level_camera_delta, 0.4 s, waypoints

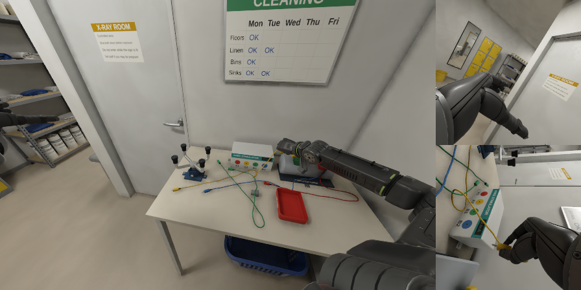R 322 419 591, 31 66 69, -84 -15 52, 2, tips 14 29 104, 13 48 106, 6 38 52, -9 36 47, -18 35 43. L -401 111 293, 2 18 98, 97 23 -6, 81, tips 13 10 103, 18 -89 104, 3 -89 105, -11 -90 102, -24 -88 86. Base. Head -28 33. Camera 604, 0 55 84, 100 0 0

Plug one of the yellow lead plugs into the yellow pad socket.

R605510553491503483498t502520492i504479491m500500500r500500500l500499501 L500500500500500500500 B500500500 E501501
